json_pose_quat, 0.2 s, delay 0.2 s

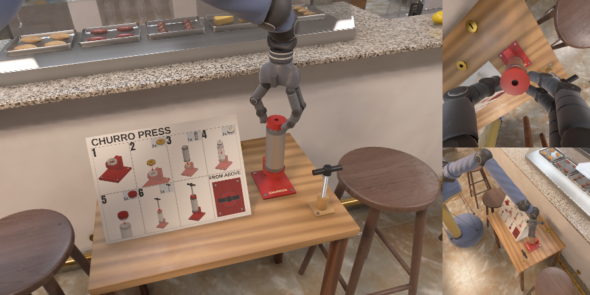R 401 -1091 249, 0 1 -100, -74 -67 -1, 47, tips 0 -41 176, 15 30 178, -15 28 178. Base. Camera -351 -673 758, 78 -25 -57, -34 -94 -5
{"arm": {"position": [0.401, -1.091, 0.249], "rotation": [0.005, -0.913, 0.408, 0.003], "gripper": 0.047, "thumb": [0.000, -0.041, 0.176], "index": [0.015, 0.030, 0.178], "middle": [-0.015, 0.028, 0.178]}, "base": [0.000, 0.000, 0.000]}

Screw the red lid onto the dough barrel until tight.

{"arm": {"position": [0.401, -1.092, 0.248], "rotation": [0.002, -0.680, 0.733, 0.004], "gripper": 0.032, "thumb": [0.000, -0.029, 0.174], "index": [0.015, 0.021, 0.176], "middle": [-0.015, 0.020, 0.175]}}
